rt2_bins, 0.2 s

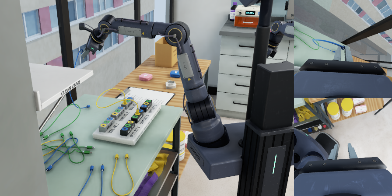R 332 -238 212, 26 26 -93, 71 -71 0, 30. L 426 659 324, 54 46 -70, 84 -34 43, 11. Base. Camera -1197 779 788, 89 -23 -40, -26 -97 -1

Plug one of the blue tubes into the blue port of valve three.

0 128 128 128 128 128 128 185 112 125 155 158 156 115 254 128 128 128
